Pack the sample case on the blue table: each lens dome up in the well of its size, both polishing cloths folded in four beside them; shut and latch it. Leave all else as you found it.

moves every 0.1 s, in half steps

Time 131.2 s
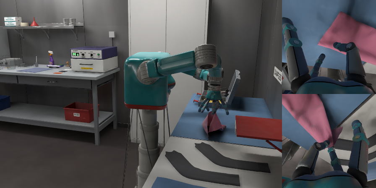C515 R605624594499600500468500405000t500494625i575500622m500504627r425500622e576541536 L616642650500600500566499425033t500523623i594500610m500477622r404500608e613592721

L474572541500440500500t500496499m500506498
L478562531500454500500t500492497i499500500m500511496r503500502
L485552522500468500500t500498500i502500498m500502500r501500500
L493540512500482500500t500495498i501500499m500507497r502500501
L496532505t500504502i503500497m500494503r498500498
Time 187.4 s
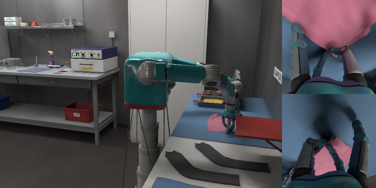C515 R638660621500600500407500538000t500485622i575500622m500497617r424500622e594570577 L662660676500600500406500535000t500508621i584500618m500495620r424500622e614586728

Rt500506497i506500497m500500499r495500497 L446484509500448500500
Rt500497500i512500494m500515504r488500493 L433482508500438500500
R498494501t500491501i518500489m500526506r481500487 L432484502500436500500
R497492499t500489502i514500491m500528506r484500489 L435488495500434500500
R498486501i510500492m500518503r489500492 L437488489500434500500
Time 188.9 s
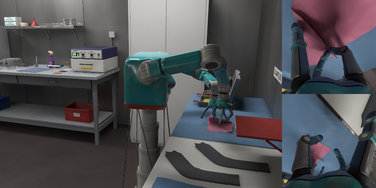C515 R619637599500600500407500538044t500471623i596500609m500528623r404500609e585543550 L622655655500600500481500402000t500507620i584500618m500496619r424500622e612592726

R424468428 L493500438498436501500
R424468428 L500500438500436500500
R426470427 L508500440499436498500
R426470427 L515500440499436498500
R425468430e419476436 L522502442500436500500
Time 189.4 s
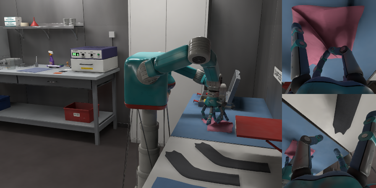C515 R597628577500600500407500538044t500471623i596500609m500528623r404500609e567533530 L624656636500600500546500411000t500507620i584500618m500496619r424500622e611596709

R430472434e417480442 L529504445500436500500
R455482458 L536506450499436498500
L540508455499438498500
L546510460499438498500
R501498502 L545510466499442498500
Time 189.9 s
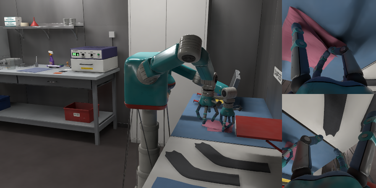C515 R590625570500600500407500538044t500471623i596500609m500528623r404500609e555531521 L635659623500600500588500452000t500507620i584500618m500496619r424500622e607596691

L527506480500464500500
L510500493500486500500
L503498501
hold
hold
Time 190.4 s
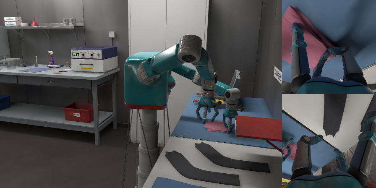C515 R590625570500600500407500538044t500471623i596500609m500528623r404500609e555531521 L638659621500600500593500462000t500507620i584500618m500496619r424500622e605594685

hold
hold
Lm500511493
Lt500498498i504500497m500504497r494500497
Lt500508501i506500496m500491502r486500492
Lt500514503i511500492m500483504r484500490
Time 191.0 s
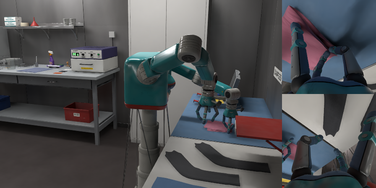C515 R590625570500600500407500538044t500471623i596500609m500528623r404500609e555531521 L638659621500600500593500462000t500509620i585500617m500495619r420500620e605594685

Lt500514503i510500492m500481504r486500491
Lt500509502m500488503r490500493
Li506500495r494500495
Li503500497
L497494499t500502500i503500497m500497500
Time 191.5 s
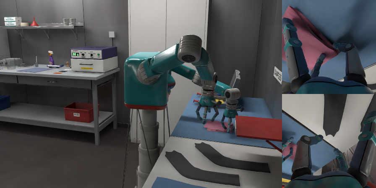C515 R590625570500600500407500538044t500471623i596500609m500528623r404500609e555531521 L638659621500600500593500462030t500522623i594500610m500479623r406500611e605594685

L497484499i502500498m500498500r497500497
L498468501t500501500m500498500r497500497
L499442503500502500500
L497428507500510500500
L495442525500536500500e520488537
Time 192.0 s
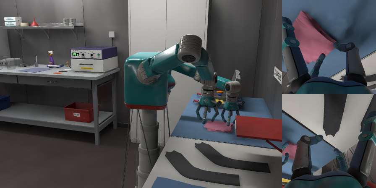C515 R590625570500600500407500538044t500471623i596500609m500528623r404500609e555531521 L638649622500600500591500459034t500524623i596500609m500476623r407500611e608590688

L493466543500562500500
L490486554500576500500
L490494557500584500500
L490500557500586500500
L490500557500586500500
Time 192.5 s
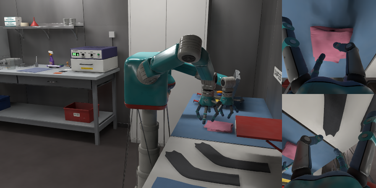C515 R590625570500600500407500538044t500471623i596500609m500528623r404500609e555531521 L636645637501600500536499407034t500524623i596500609m500476623r407500611e613590705

L491498559501586502500
L491498559501586502500
L489500555500584500500
L490500550500574500500
L494498530500546500500
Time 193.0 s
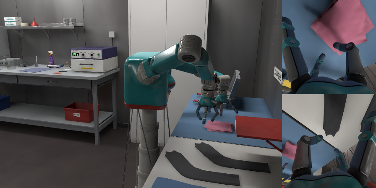C515 R590625570500600500407500538044t500471623i596500609m500528623r404500609e555531521 L633645652500600500464500407034t500524623i596500609m500476623r407500611e615587722

L498496511500518500500
L498496501
hold
hold
L485510474
L472524447
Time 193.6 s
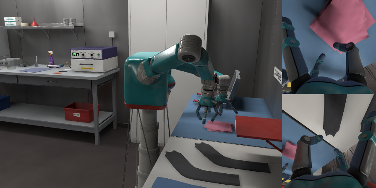C515 R590625570500600500407500538044t500471623i596500609m500528623r404500609e555531521 L633645652500600500460500408034t500524623i596500609m500476623r407500611e614588721

L466530434
L467530435e489526436
L468528437500500500500e485526438
L469530442
L478528459
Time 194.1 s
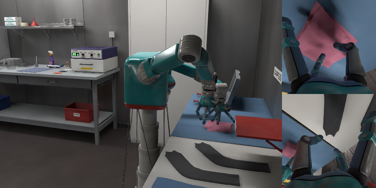C515 R590625570500600500407500538044t500471623i596500609m500528623r404500609e555531521 L624655633500600500460500408034t500524623i596500609m500476623r407500611e611594704

L490526481
L497524495
L496522501500502500500
L493512507500504500500
L488502510500508500500
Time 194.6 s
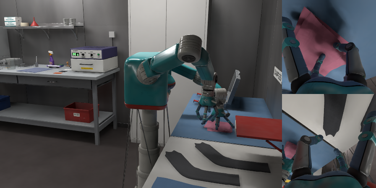C515 R590625570500600500407500538044t500471623i596500609m500528623r404500609e555531521 L622661631500600500459500409033t500523623i596500609m500476623r407500611e610597702

L485500514500510500500
L484500515500510500500
L484500515500510500500m500501500
L484500515502510499500
L484500515502512499500
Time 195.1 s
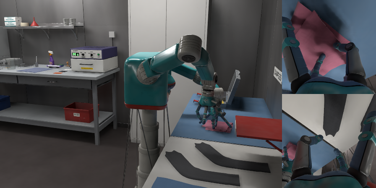C515 R590625570500600500407500538044t500471623i596500609m500528623r404500609e555531521 L618661634501600499451500413033t500523623i596500609m500477623r407500611e610597706

L483500514501512502500
L484502515501510502500
L484500515500510500500m500499500
L488492510
L498484504
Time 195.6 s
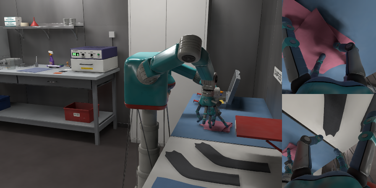C515 R590625570500600500407500538044t500471623i596500609m500528623r404500609e555531521 L615661637500600499444500417032t500523623i596500609m500477623r407500611e611597710

L518468498503496501500
L536456496502492499500
L540454495500492500500
L543454496500492500500
L540454495500490500500
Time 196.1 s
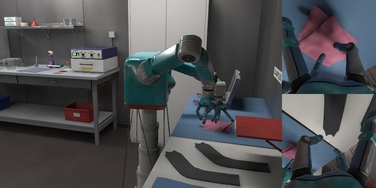C515 R590625570500600500407500538044t500471623i596500609m500528623r404500609e555531521 L624651636500600500448500414033t500523623i596500609m500477623r407500611e613590708

L536458493500492500500
L521472496500496500500
L507488500
L501494502
L500496500
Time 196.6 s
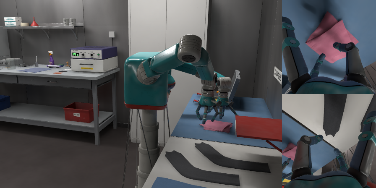C515 R590625570500600500407500538044t500471623i596500609m500528623r404500609e555531521 L629645635500600500452500412033t500523623i596500609m500477623r407500611e614587706

hold
hold
L472510511500504500500t500496500m500504500r497500497
L446522519500506500500t500495500m500505500
L436524523500508500500t500495500m500505500
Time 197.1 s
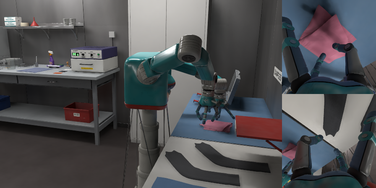C515 R590625570500600500407500538044t500471623i596500609m500528623r404500609e555531521 L622648638500600500449500414027t500520623i596500609m500480623r407500611e614589709

L437524525500510500500t500495500m500505500e493530529
L438526522500510500500t500495500m500505500
L438526522500508500500t500495500m500505500
L441526522500508500500t500495500m500506500
L445526522500508500500t500495500m500506500
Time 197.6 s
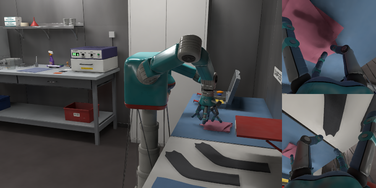C515 R590625570500600500407500538044t500471623i596500609m500528623r404500609e555531521 L607655643500600500442500418014t500513623i596500609m500485623r407500611e612596716

L466524513t500495500m500506500
L484522505500502500500t500495500m500506500
L496522501t500495500m500506500
L499520498t500495500m500506500
L498510489500494500500t500495500m500507501
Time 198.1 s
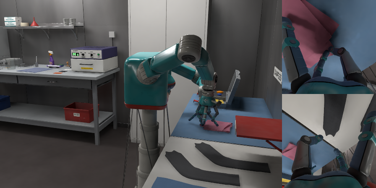C515 R590625570500600500407500538044t500471623i596500609m500528623r404500609e555531521 L602661645500600500441500419000t500506624i596500609m500493624r407500611e610599717

L498504479500490500500t500498499
L499506469498488501500t500493496i498500501m500513493r498500498
L501510466498488501500t500488493i495500504m500523485r501500500
L500510467498488501500t500486492i495500504m500528480r503500503
L497508471497488499500i495500504r504500503
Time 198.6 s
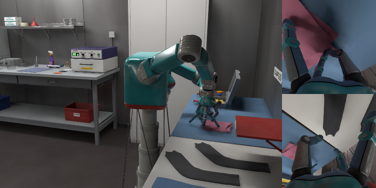C515 R590625570500600500407500538044t500471623i596500609m500528623r404500609e555531521 L603661640500600501450501414000t500500621i592500611m500493625r410500614e610600711

L497506471497488499500i495500504m500525483r504500503
L499506469497488502500t500491494i495500504
L497498478497492502500i494500504r504500503
L501488490t500492494r503500502
L522478507t500499497i499500500m500517488r499500499
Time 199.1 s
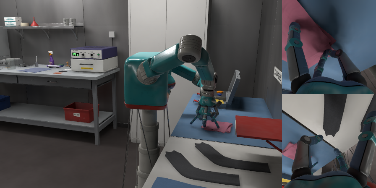C515 R590625570500600500407500538044t500471623i596500609m500528623r404500609e555531521 L603660635500600500457500410000t500498621i585500617m500492626r415500618e609600707

L543470522t500512501i507500495m500500495r496500497
L551470526500502500500t500520503i511500492m500488498r489500492
L551470526t500519503i510500492m500486499
L551468526t500513502i506500495
L552470528r494500495
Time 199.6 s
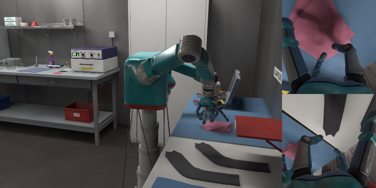C515 R590625570500600500407500538044t500471623i596500609m500528623r404500609e555531521 L616653641500600500456500410023t500519623i595500609m500483623r408500612e612594714

L549470527r497500497
L549470527500502500500r497500497
L548470526
L544474524
L529484515
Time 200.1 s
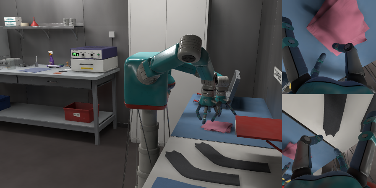C515 R590625570500600500407500538044t500471623i596500609m500528623r404500609e555531521 L631646649500600500455500410028t500521623i596500608m500480623r404500609e614588719

L512490507
hold
hold
hold
L501534504500504500500t500501500m500499500
L504566509500506500500
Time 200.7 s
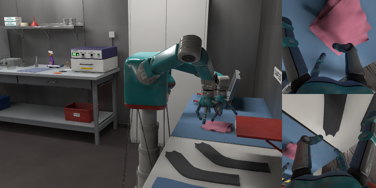C515 R590625570500600500407500538044t500471623i596500609m500528623r404500609e555531521 L632646649500600500455500411028t500521623i596500608m500480623r404500608e614588720

L501562509e487538502
L501542504499502498500
L498534501
L497530499t500495500m500504500
L499518498m500505500
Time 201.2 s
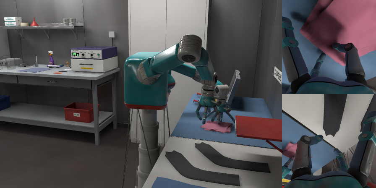C515 R590625570500600500407500538044t500471623i596500609m500528623r404500609e555531521 L632661650500600500452500412028t500521623i596500608m500479623r404500608e612596720

L498504497t500495500
L497502499t500501500m500505500
L497502499m500505500
L497502499t500503500m500506499
L498502497m500507499
